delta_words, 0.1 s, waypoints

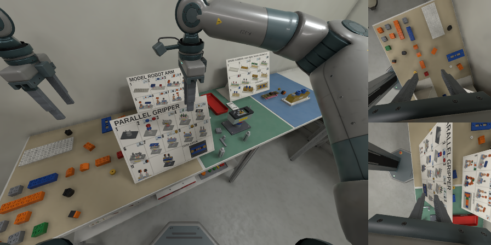R 19 298 379, 1 100 -1, -21 1 98, 28. L -434 306 366, 0 100 0, -21 0 98, 76. Base. Head 0 46. Camera 612, 0 72 69, 100 0 0

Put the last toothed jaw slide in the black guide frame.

R right 1 tipaway 0 L right 1 tipaway 0 B497508497 E497501
